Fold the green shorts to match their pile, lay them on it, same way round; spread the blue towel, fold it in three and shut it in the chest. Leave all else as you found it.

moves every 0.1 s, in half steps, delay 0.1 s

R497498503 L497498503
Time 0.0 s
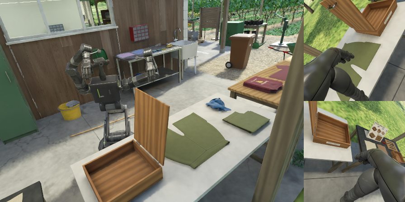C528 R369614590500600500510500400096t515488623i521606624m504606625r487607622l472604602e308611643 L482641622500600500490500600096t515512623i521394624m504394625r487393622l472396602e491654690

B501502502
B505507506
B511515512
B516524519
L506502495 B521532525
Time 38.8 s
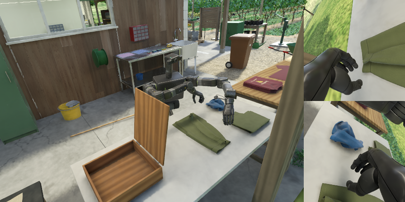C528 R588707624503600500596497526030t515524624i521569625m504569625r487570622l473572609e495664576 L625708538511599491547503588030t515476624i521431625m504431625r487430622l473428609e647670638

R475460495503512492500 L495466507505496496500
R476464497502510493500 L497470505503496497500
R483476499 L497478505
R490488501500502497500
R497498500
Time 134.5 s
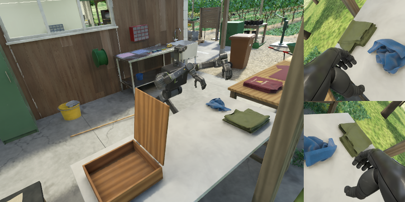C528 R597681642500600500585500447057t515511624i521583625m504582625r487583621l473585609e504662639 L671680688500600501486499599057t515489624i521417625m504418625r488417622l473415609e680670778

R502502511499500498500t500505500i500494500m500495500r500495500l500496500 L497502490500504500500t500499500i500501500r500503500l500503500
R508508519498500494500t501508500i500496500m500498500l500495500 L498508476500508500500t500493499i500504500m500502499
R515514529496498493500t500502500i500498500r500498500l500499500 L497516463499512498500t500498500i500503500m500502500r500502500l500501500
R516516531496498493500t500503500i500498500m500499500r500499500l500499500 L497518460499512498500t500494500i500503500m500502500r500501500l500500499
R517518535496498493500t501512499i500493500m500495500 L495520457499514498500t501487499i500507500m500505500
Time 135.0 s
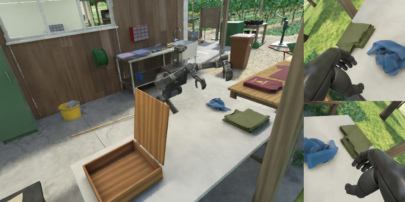C528 R600683646503600498585496448048t515516624i521579625m504580625r487579621l472581609e505663639 L671683682501600500492500600050t515485624i521421625m504420625r488420622l473418609e680671774

R517520535495500491500t500502500i500499500m500499500 L496520456500514497500t500501500i500500501m500501500
R520522536494500490500t500497500i500501500m500499500 L495524454500516497500i500498500
R521524537494500490500 L495526451499516498500l500500501
R521526537494498490500 L495530451499518498500
R521530537494498490500 L497532450499518498500
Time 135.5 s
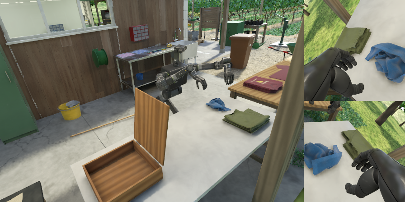C528 R605689654511599494585487448045t515517624i521577625m504577625r487579621l473580609e509665638 L671689671502600500505500600050t515485624i521421625m504421625r488420622l473418609e678673765

R521532537494498490500 L495534451499520498500
R523532536494500490500 L495536451499520498500
R521534534494498490500e523516499 L495540451497520497500
R523534530492498488500e524516500 L497540453497520497500
R522536529492498488500e524520500 L495542454500520497500
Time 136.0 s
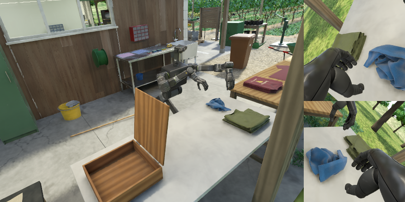C528 R611697661519597488584477450046t515517624i521577625m504577625r487579621l473580609e514669638 L670699659503600499521500598050t515486624i521421625m504421625r488420622l473418610e675678755

R522538526494500487500e523526499 L495542457500520497500
R522540523495500488500 L493544458500520497500
R520540520494498490500 L496546461499520498500
R520538517492498488500 L497542463499518498500
R520540514492498488500 L497544466499516498500
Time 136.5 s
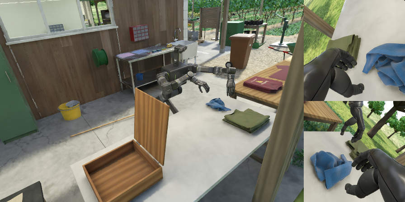C528 R617706666528594483582467453046t515517624i521577625m504577625r487579621l473580609e520676638 L670709649505600499537500593050t515486624i521421625m504421625r488420622l473418610e671682745

R520540514494498487500 L494546468499514498500
R519542510492500488500 L495548470499514498500
R516542510492500488500 L496548474500512500500
R516542510492500488500 L498546476500512500500
R515540508495498488500e508536503 L497546479500512500500e474510470
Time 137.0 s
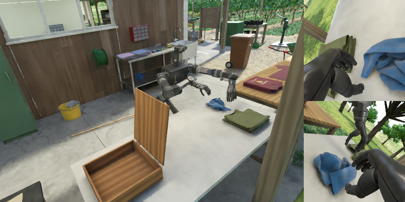C528 R622716668538590478578457455046t515517624i521577625m504577625r487579621l473580609e523686639 L669721642505600498547499588050t515486624i521421625m504421625r488420622l473418610e665686737

R514538507495498488500 L496546480499512498500
R512536505495498491500 L497542481499510498500
R511536507495500491500 L497540484498510501500
R511532504495500491500 L497536487498508501500
R508528503496500493500 L498532491500506500500
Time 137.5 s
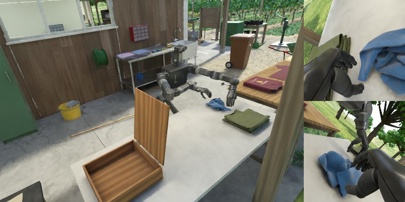C528 R626725669545586475575449458046t515517624i521577625m504577625r487579621l473580609e525694640 L669731637504600497554500584050t515486624i521421625m504421625r488420622l473418610e660689730

R505518503 L498520494499504498500
R501506502499500498500
hold
hold
hold
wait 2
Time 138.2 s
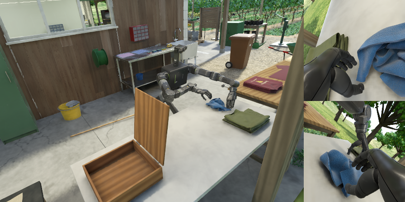C528 R626727669546585474574447459046t515517624i521577625m504577625r487579621l473580609e525697641 L669734636504600497556500583050t515486624i521421625m504421625r488420622l473418610e658690729

R500498500 L500498503
hold
hold
L498498501
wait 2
R500500503499500498500t500494500i500506500m500506500r500505500l500505500
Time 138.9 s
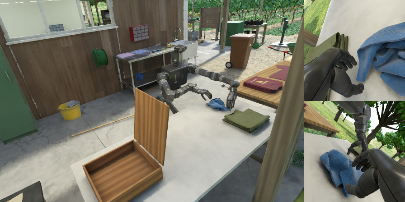C528 R627727669546585474574447459046t515517624i521577625m504577625r487579621l473580609e525697641 L669734636504600497556500583050t515486624i521421625m504421625r488420622l473418610e658690729

R500502503497500497500t500493500i500507500m500507500r500506500l501504500 L500498503
R500504503497500497500l500504500 L500500503
R500506500499500496500l500503500 L500502503
R500508500498500494500 L498502504
R503510500498500494500 L498502504500500503500
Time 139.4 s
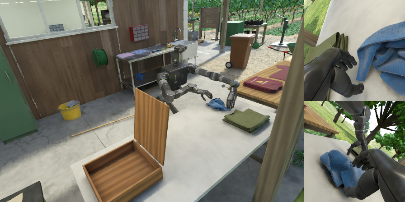C528 R627729669549583473573444459059t515510624i521584625m504584625r487584621l472587609e525699641 L669735636504600497556500583050t515486624i521421625m504421625r488420622l473418610e658690729

R503508500496500495500e501506502 L498502504
R506508500496500495500 L500502503
R504508499495500494500 L500502503
R506510500496500493500 L500502503498500501500
R506510498498500494500 L498504504
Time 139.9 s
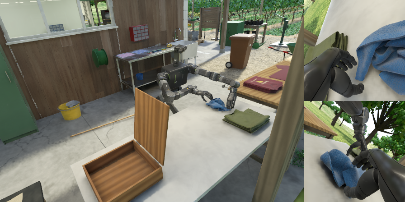C528 R629731669553580470570440461059t515510624i521584625m504584625r487584621l473587609e525701642 L670736636503600496556502583050t515486624i521421625m504421625r488420622l473418610e658691729

R509510498 L501504504
R509510495499500498500 L501504504498502501500
R512512492
R512508490 L498504504
R513504491
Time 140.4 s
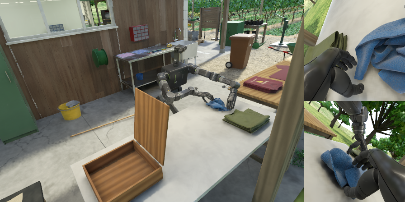C528 R631734667553579470569439462059t515510624i521584625m504584625r487584621l473587609e525704643 L670737637502600495556503582050t515486624i521421625m504421625r488420622l473418610e658692729

R513498491 L501504504498500501500
R513498491 L500502503
R512496490 L501502504
R511496491e507490499 L500502503
R512496492 L500500503498500501500
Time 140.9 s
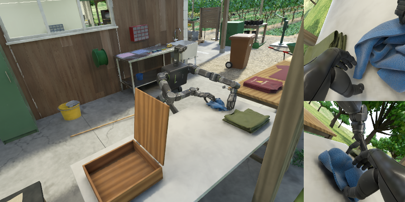C528 R634734665554579470569439462059t515510624i521584625m504584625r487584621l473587609e527703643 L670739637501600495556504582050t515486624i521421625m504421625r488420622l473418610e658693729

R512496492 L498502504
R510496494
R508496493 L500500503
hold
hold
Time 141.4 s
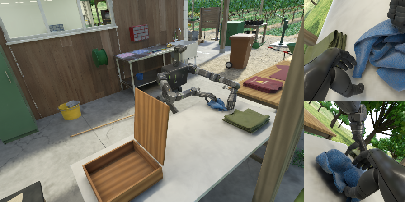C528 R637734663554579470569439462059t515510624i521584625m504584625r487584621l473587609e528702643 L671739637500600494556505582050t515486624i521421625m504421625r488420622l473418610e658693729

L497498503
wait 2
Rt500506500i500494500m500495500r500495500l500496500
R496496501
Ri500494500m500495500r500495500l500496500
R494496502t500504500i500495500m500495500r500495500l500497500
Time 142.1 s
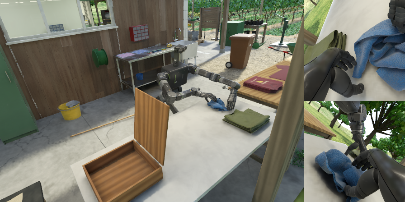C528 R637734663554579470569439462050t515514624i521579625m504580625r487580621l473583610e528702643 L671739637500600494556505582050t515486624i521421625m504421625r488420622l473418610e658693729

R496498501t500504500i500495500m500495500r500495500l500496500
R494498500i500496500m500495500r500495500
R496498501t500503500i500496500m500495500r500495500l500497500
R494496502t500504500i500496500m500495500r500495500l500496500
Ri500496500m500495500r500495500
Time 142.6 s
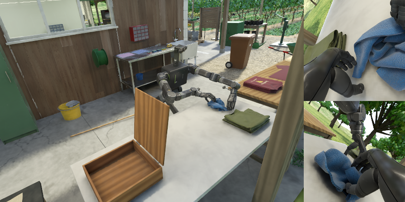C528 R636734663554579470569439462038t515519624i521572625m504572625r487572621l473578610e527702643 L671739637500600494556505582050t515486624i521421625m504421625r488420622l473418610e658693729

R496496501t500504500i500496500m500495500r500495500l500496500
R496498501t500504500i500496500m500495500r500495500l500496500
Rt500504500i500496500m500495500r500495500l500496500
R495496504t500504500i500496500m500495500r500495500l500496500
Rt500504500i500496500m500495500r500495500l500495500
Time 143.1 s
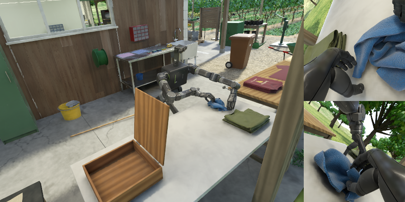C528 R635734663554579470569439462025t515525624i521566625m504564625r487564621l472572610e526702642 L671739637500600494556505582050t515486624i521421625m504421625r488420622l473418610e658693729

Rt500504500i500496500m500495500r500495500l500495500
R496496501t499504500i500496500m500495500r500495500l500495500
R496496501t499504500i500496500m500495500r500495500l500494500
R496494501t500504500i500496500m500495500r500495500l500494500
R497494503t500505500i500496500m500494500r500495500l500494500
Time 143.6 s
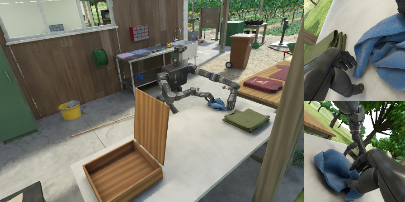C528 R635733663554579470569439462013t515530624i521560625m504557626r487557622l472563610e526702642 L671739637500600494556505582050t515486624i521421625m504421625r488420622l473418610e658693729

R497494503t500505500i500496500m500494499r500495500l500494500
R497496503t500505500i500495500m500494499r500495500l500494500
R497494503t500505500i500495500m500494499r500494500l500494500
Rt500506500i500495500l501494500
Rt500508499i500494499m500495499l501494499
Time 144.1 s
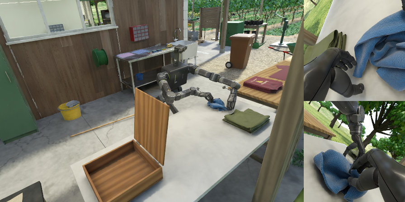C528 R634732664554579470569439462003t515534625i521554626m504551627r487548622l472554610e526702642 L671739637500600494556505582050t515486624i521421625m504421625r488420622l473418610e658693729

Rt500504499i500494499
Rt501511497i499496498m500495497
Rt502523492i498490496m501492496
Rt504534486i498485493m501490494
Rt505537484i499485493m501488494
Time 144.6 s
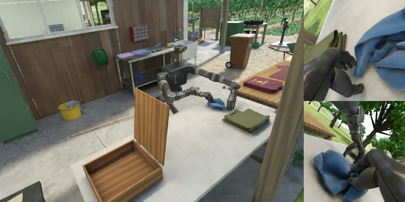C528 R634732664554579470569439462001t514534626i520549625m504551627r487547622l473549609e526702642 L671739637500600494556505582050t515486624i521421625m504421625r488420622l473418610e658693729

Ri499485493
hold
Rt506537484i500484493
hold
hold
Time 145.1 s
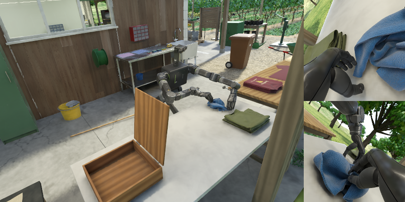C528 R634732664554579470569439462000t515538625i521551626m501550627r487547622l473549609e526702642 L671739637500600494556505582050t515486624i521421625m504421625r488420622l473418610e658693729

Ri498482492
hold
L497500503
L497504503
L498506501
L498506501
L498504501
L497504503
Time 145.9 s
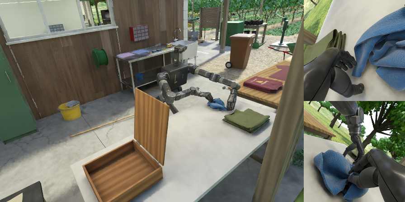C528 R634732664554579470569439462000t515538625i520551626m501550627r487547622l473549609e526702642 L671741637500600494556505582050t515486624i521421625m504421625r488420622l473418610e658694729

L497506503
hold
L498506501
hold
hold
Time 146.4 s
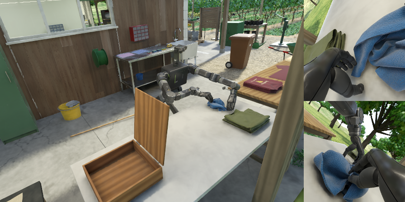C528 R634732664554579470569439462000t515538625i520551626m501550627r487547622l473549609e526702642 L670741637500600494556505582050t515486624i521421625m504421625r488420622l473418610e657694729

Lt500499500i500500501
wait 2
Li500499500
Lt500495500i500506500m500505500r500505500l500504500
L497506500
L496506498t500495500m500505500r500505500
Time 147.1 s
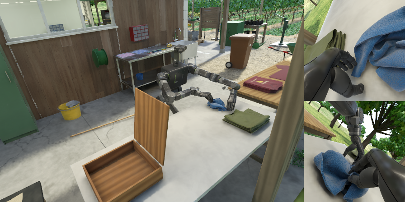C528 R634732664554579470569439462000t515538625i520551626m501550627r487547622l473549609e526702642 L670741637500600494556505582045t515484624i521424626m504425625r488424622l473421610e657694728

L494504500t500495500i500506499m500505500r500505500l500504500
L494504500i500507499m500505500r500505500
L496504498t500496500i500506500m500505500r500505500l500504500
R498498501 L496504498t500495500m500505500r500505500l500504500
L496504498i500504500m500505500r500505500l500504500
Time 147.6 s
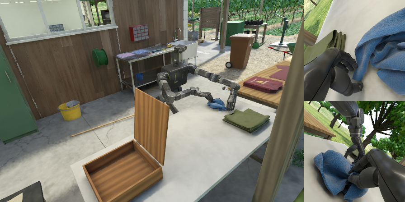C528 R634732664554579470569439462000t515538625i520551626m501550627r487547622l473549609e526702642 L670741635500600494557505582032t515479624i521432625m504432625r488431622l473427610e656693727

L497504500t500495500i500505500m500505500r500506500l500504500
L496504498t500495500m500505500r500506500l500505500
L496504498t500495500i500505500m500505500r500506500l500505500
L496506498t500495500i500505500m500505500r500506500l500505500
L497506500t500495500i500505500m500505500r500506500l500506500
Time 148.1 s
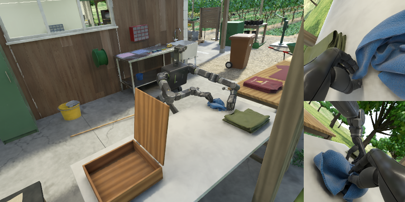C528 R634732664554579470569439462000t515538625i520551626m501550627r487547622l473549609e526702642 L669741634500600494556505582019t515473624i521438625m504440625r488440622l473434610e655693726

L497504500t500495500i500505500m500505500r500506500l500506500
L498506501t500495500i500505500m500505500r500506500l500506500
L497506500t500495500i500506500m500505500r500506500l500506500
Lt500495500i500506500m500505500r500506500l500506500
Lt500494500i500501500m500505500r500505499l500506500
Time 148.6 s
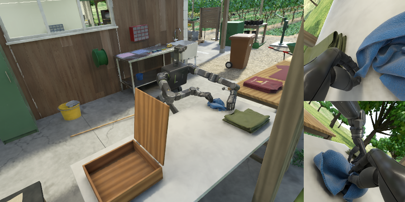C528 R634732664554579470569439462000t515538625i520551626m501550627r487547622l473549609e526702642 L668741633500600494556505582005t515466625i521445626m504447626r488450622l472444610e653692725

L500506506t500493499m500506499l500506500
Lt500492499l500506499
Lt500495499i500503500m500502499
Lt502484495i499509497m500505497
Lt503473489i499515494m500509495
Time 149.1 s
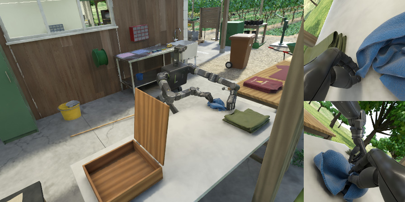C528 R634732664554579470569439462000t515538625i520551626m501550627r487547622l473549609e526702642 L668741633500600494556505582002t515464625i521445626m504448627r488453621l472451609e654693725

Lt504466484i499518492m501511494
L501504504
hold
L498504504i492513494
Lm500510495
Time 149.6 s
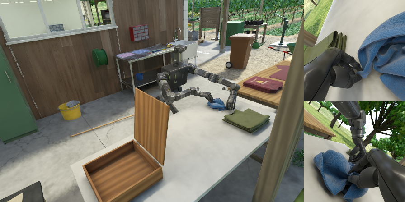C528 R634732664554579470569439462000t515538625i520551626m501550627r487547622l473549609e526702642 L668741633500600494556505582000t517462625i526448625m505450626r488453621l472451609e653692725

Li493514494
Li497517493
hold
hold
hold
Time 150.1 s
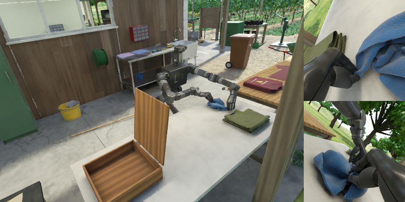C528 R634732664554579470569439462000t515538625i520551626m501550627r487547622l473549609e526702642 L668741633500600494557505582000t514461624i517446626m503450626r488453621l472451609e653692725

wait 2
R497490500 L498496504500498500500
R496482501501498502500 L498488504
R494476500e496478493 L498478507500496500500
R493472501501500502500e496476493 L498470507
R490472501503500503500e495476494 L498466510500496500500
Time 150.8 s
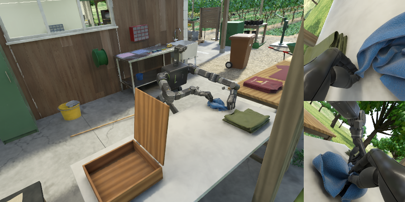C528 R633729663553580471570439462000t515538625i520551626m501550627r487547622l473549609e525699641 L668738634500600494555505583000t514461624i517446626m503450626r488453621l472451609e656693727

R490468501e493476495 L497466508500496500500
R487470498503500503500e492476494 L498464510500494500500
R487468498503500503500 L498464510498494501500
R485468495502500506500 L499462511497492503500
R485466495502500506500 L498462513497492503500
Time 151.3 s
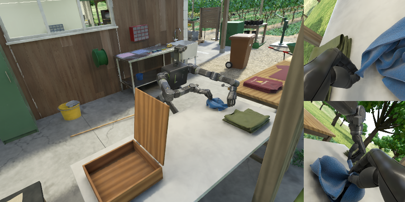C528 R631722663551582473572442461000t515538625i520551626m501550627r487547622l473549609e523693640 L668730636500600493551506586000t514461624i517446626m503450626r488453621l472451609e660691731

R484466493 L497460515497490503500
R482468492503500503500 L499462517496490501500
R478468490504500505500 L500462518496490501500
R478468490502500506500 L501462520498492501500
R478468487502500506500e480466496 L501462520498492501500
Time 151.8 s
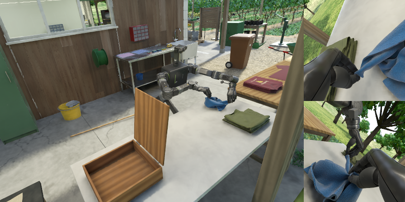C528 R626715660548584474574446459000t515538625i520551626m501550627r487547622l473549609e519687638 L668722639499600491544509589000t514461624i517446626m503450626r488453621l472451609e666690738

R478472487502500506500e478468495 L500462521497492503500
R478472487e475470495 L501464523496492501500
R477472485503500503500 L501464523496492501500
R477474485504500505500 L503468521498492501500
R477476485 L503470521498492501500
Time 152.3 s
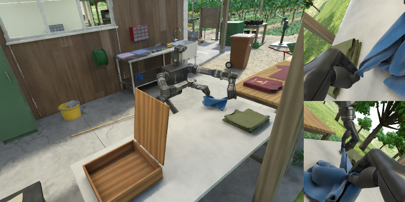C528 R621709657545586476576450458000t515538625i520551626m501550627r487547622l473549609e513680637 L669714644499599488538511592000t514461624i517446626m503450626r488453621l472451609e670688744

R478478487501500504500 L501472520498492501500
R481480487501500504500 L503474521497492503500e512490524
R481484487 L501476520
R482486489503500503500 L500480518498496501500
L499488511
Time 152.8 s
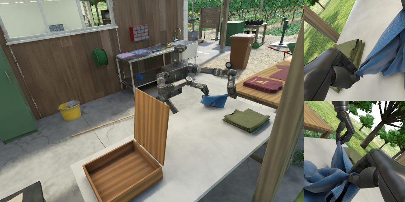C528 R617705654542588477577452458000t515538625i520551626m501550627r487547622l473549609e507677637 L670709648498599487533513593000t514461624i517446626m503450626r488453621l472451609e673686750

R495494497
hold
hold
hold
hold
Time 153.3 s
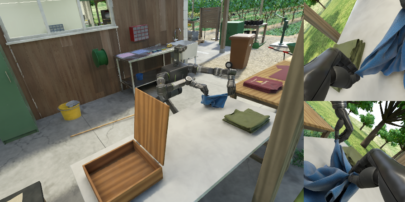C528 R617705653542588478577453457000t515538625i520551626m501550627r487547622l473549609e507676637 L670708649498599487533513593000t514461624i517446626m503450626r488453621l472451609e673686750

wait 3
Ri500489496
Ri500506501
hold
Ri498506501
Ri499506501
Ri500506501
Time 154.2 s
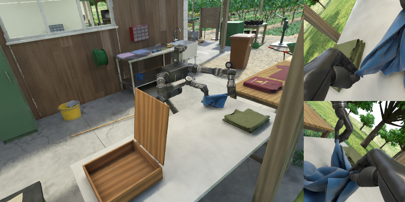C528 R617705653542588478577453457000t517547623i520559628m501551627r487547622l473549609e507676637 L670708648498599487533513593000t514461624i517446626m503450626r488453621l472451609e673686750

Ri500506501
Ri500506501
Ri500506501
Ri500506500
Ri500506500
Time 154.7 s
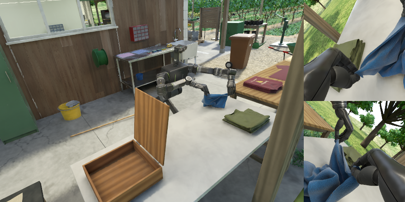C528 R617705653542588478577453457000t520561617i521572629m503545624r487547622l473549609e507676637 L670708648498599487533513593000t514461624i517446626m503450626r488453621l472451609e673686750

Ri500506500
Ri500506500
Ri501506500
Ri501506500
Ri500506499
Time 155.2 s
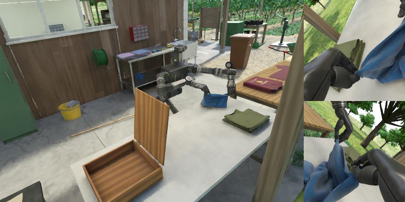C528 R617705653542588478577453457000t520566614i521581629m504543623r487547622l473549609e507676637 L670708648498599487533513593000t514461624i517446626m503450626r488453621l472451609e673686750

Ri500506499
Ri500506500
hold
Ri500506499
Ri500502499
R497496503 L497496503499498498500
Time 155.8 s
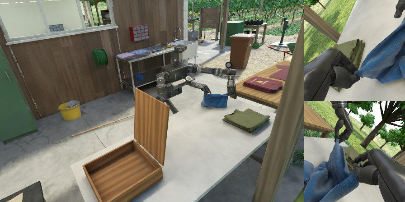C528 R617705653542588478577453457000t520569612i521589628m504543623r487547622l473549609e507676637 L670708648498599487533513593000t514461624i517446626m503450626r488453621l472451609e673686750

R494490500i500498500 L495490507
R490482498i500495500 L492482512497496500500
R488476495 L490474516497496503500
R486474496498498501500i500496500 L487472519495496504500
R485472495i500497500 L489470520496496501500
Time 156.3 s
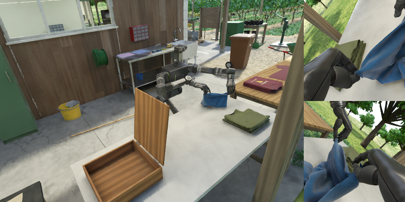C528 R615702652542588478577453457000t520569612i521584628m504542623r487547622l473549609e504675638 L669705650498599485531515594000t514461624i517446626m503450626r488453621l472451609e674686753

R485470492i500497500 L487468522496494501500
R485468492501498502500 L485466523496494501500
R482464492 L485464523495494504500
R482462492i500498500 L484462524495494504500
R482462492i500498499 L485460526495494504500
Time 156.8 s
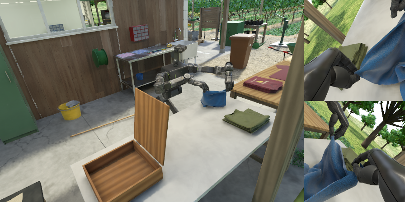C528 R612695650541589479578454459000t520569612i521581628m504542623r487547622l473549609e500671638 L666698655498598481526519595000t514461624i517446626m503450626r488453621l472451609e677684759

R484462493501498502500e481474506 L484460527494494502500
R482460492i500498499 L484460527494494502500e508484525
R482456492500498503500i500497499 L482458526494492502500
R482456492i500496499 L482454526494492502500
R481456493i500496499 L482454526494492502500
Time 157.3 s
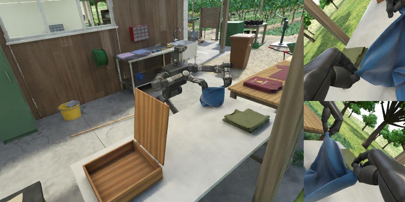C528 R608686648540589480580455459000t521569612i521577626m504542623r487547622l473549609e495665640 L662689661497597477520524595000t514461624i517446626m503450626r488453621l472451609e678681764

R484456493501498502500 L482454526494492502500
R484456493 L482454526494494502500
R485454495501496502500 L482452526494494502500
R484454493 L484452524494494502500
R485454495 L481450524494492502500
